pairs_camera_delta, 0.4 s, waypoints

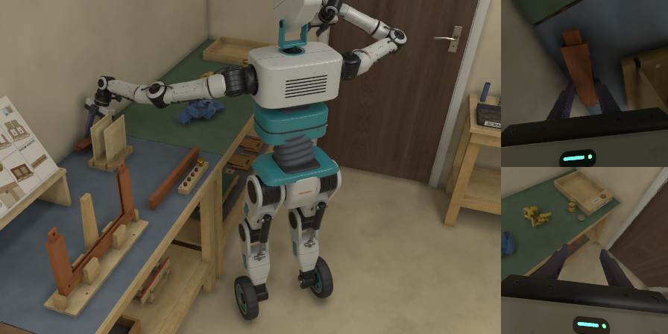R 282 -626 2393, -27 22 94, 93 -18 32, 72. L -695 -125 2217, -36 87 33, 82 47 -33, 45. Base. Camera 1194, 2 -83 -56

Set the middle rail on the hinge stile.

R: position x=+0 y=+0 z=-1 | L: position x=+67 y=-121 z=+46 rotation rx=+18.3 ry=-2.6 rz=+3.0 grip=-10 | base forward=+0 left=+0 turn_left=+0.0
